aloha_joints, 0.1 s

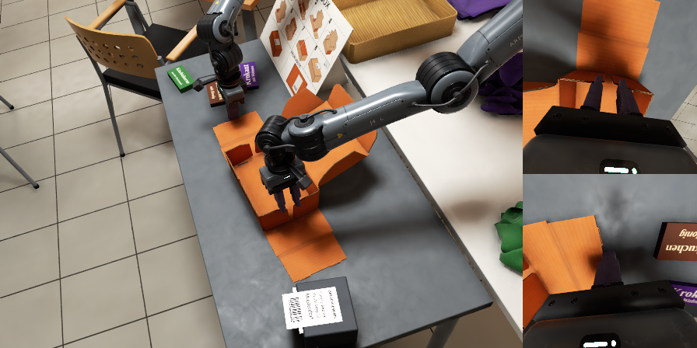R joints 41 53 -68 76 -59 -23 -64, 467 -396 24, 9 0 -100, -27 -96 -3, 0. L joints 44 -13 -32 37 -31 -83 -42, 575 -13 80, 5 16 -99, 97 -26 1, 28. Torso joints 510. Base. Camera 959 528 1052, -32 -53 -79, -77 63 -11
[0.768, -0.232, -0.562, 0.648, -0.544, -1.442, -0.733, 0.30, 0.722, 0.919, -1.182, 1.330, -1.025, -0.396, -1.112, 0.00, 0.510, 0.000, 0.000, 0.000]

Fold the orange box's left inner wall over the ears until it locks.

[0.758, -0.227, -0.566, 0.642, -0.544, -1.430, -0.735, 0.32, 0.713, 0.971, -1.140, 1.407, -1.026, -0.319, -1.099, 0.16, 0.509, 0.000, 0.000, 0.000]
